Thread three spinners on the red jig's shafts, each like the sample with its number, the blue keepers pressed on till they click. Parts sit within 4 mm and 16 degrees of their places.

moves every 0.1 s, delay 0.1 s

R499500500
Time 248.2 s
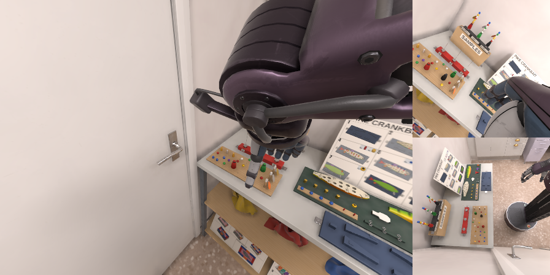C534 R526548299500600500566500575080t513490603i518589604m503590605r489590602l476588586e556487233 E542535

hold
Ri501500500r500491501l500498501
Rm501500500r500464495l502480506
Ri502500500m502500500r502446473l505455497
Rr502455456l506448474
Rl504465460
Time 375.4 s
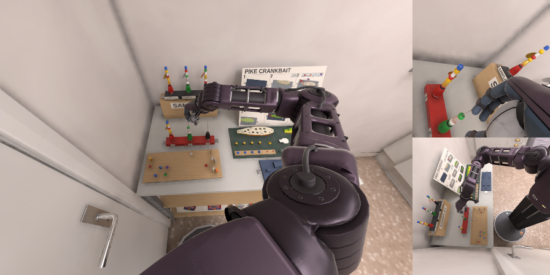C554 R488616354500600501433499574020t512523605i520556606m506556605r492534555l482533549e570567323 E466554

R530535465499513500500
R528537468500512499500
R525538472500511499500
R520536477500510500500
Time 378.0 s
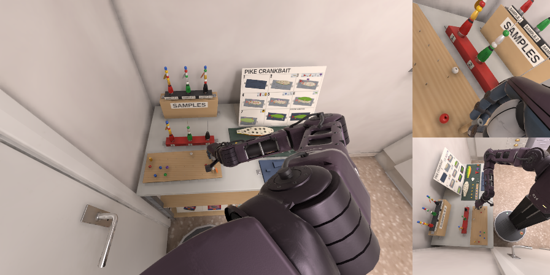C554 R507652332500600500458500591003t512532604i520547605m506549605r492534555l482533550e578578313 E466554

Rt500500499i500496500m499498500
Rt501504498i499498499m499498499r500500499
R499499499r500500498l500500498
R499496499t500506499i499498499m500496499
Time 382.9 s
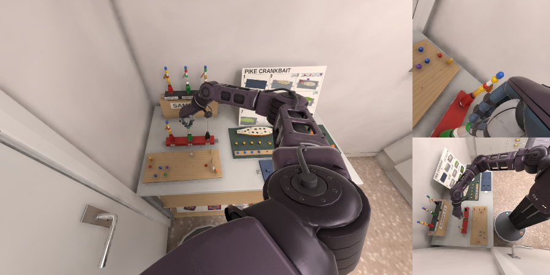C554 R479630363500600500400500500000t512533604i520543605m505547606r492534552l482534546e555574328 E466554

hold
Rt500502499m500498499
Rt501500500i500501500m500499500
Rt500498500i500502500m500502500
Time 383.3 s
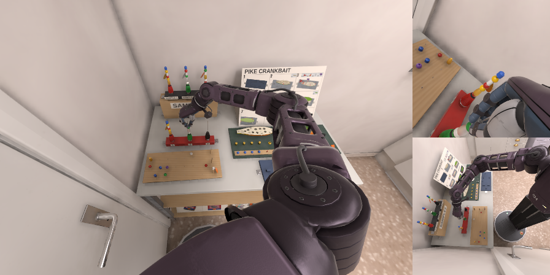C554 R479630363500600500400500500000t512533604i520543605m505547606r492534552l482534546e555574328 E466554

Rt500496500i500505500m500505500
Rt499490500i500511500m500510499r500500501l500500501
Rt500491500i500512500m500510499r500500502l500499502
Rt500494500i500508501m500505500
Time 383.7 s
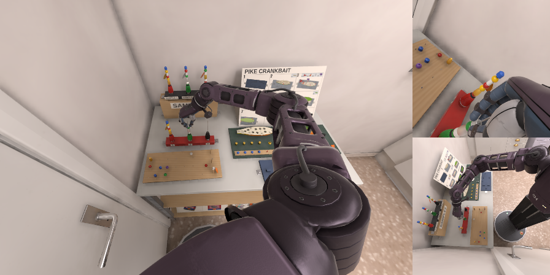C554 R479630363500600500400500500008t512529605i520548605m505551606r492534552l482534547e555574328 E466554

Rm500501500r500500502l500499502
R499501499r500500502
R498505500i500499500m500499500l500500501
R497506502
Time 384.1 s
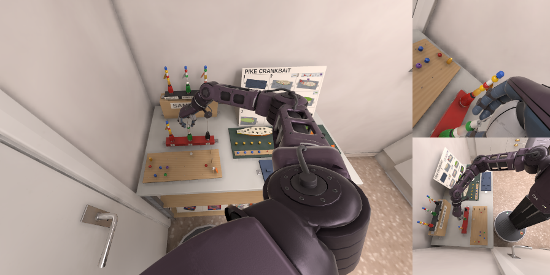C554 R479631363500600500400500500020t512523605i520556606m505556605r492534554l482533549e555574328 E466554

R496503505
R495501507l501500501
R493500507
R491499504
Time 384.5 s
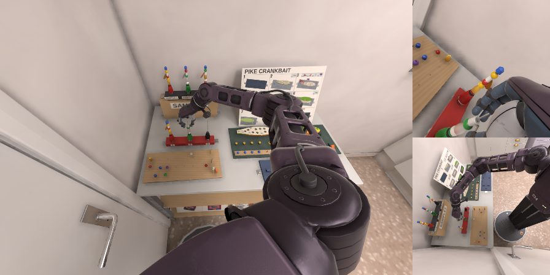C554 R478633366500600500400500500020t512523605i520555606m505556606r492534555l482533550e552575328 E466554

R493499502
R495499500
hold
R500498499
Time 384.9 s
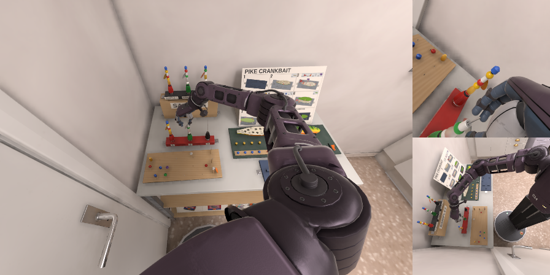C554 R475633367500600500400500500020t512523605i520555606m505556606r492534555l483533550e549576329 E466554

R501496500
R501494500
R501492500
R501492499
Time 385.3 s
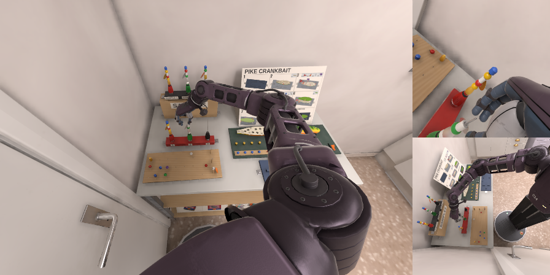C554 R475631368500600500400500500020t512523605i520555606m505556606r492534555l483533550e549575329 E466554

hold
hold
hold
R499493499
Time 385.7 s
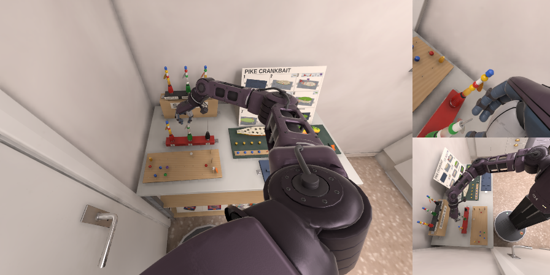C554 R476629368500600500400500500020t512523605i520555606m505556606r492534555l483533550e549574329 E466554

R500485498500501500500
R503474493500504500500e514484501
R508467487500508500500
R515471475500513500500
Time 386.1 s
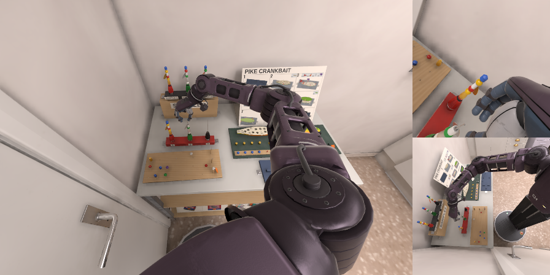C554 R476623367500600500400500503020t512523605i520555606m505556606r492534555l483533550e552571329 E466554

R522481464500516500500
R526490458500517500500
R526495457499518500500
R525499456499519500500
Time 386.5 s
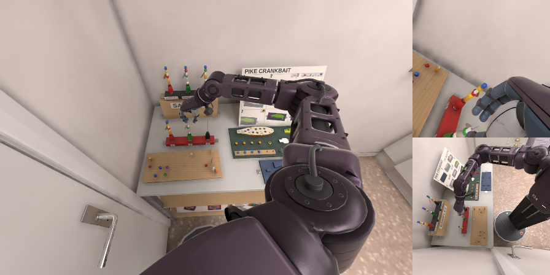C554 R485614354500600501403500525020t512523605i520555606m505556606r492534555l483533550e569564324 E466554

R525503457499519500500
R524509458499519500500
R522515462499519500500
R515527474499519500500
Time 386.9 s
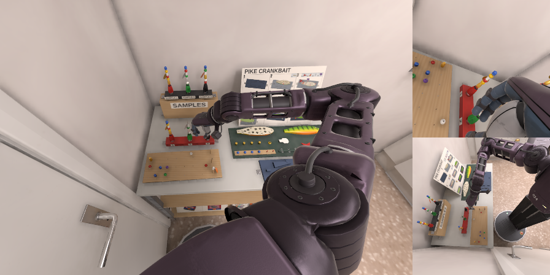C554 R496616336500600501414500551020t512523605i520555606m505556606r492534555l483533550e582560316 E466554

R507540487499519500500
R501547495500518500500
R499549499500517499500
R499548500500517499500
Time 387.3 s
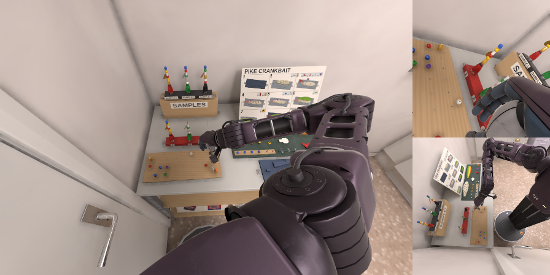C554 R501631329500600500431500573020t512523605i520555606m505556606r492534555l483533550e582566314 E466554

R499542499501516500500e484528501
R499532498501511500500
R499520500500505500500
R500509500500502500500
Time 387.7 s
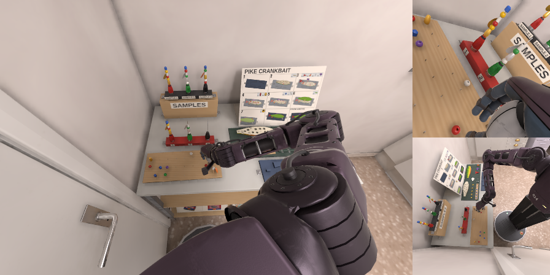C554 R501650328500600500449500586020t512523605i520555606m505556606r492534555l483533550e575579315 E466554

hold
R499500499
hold
hold
hold
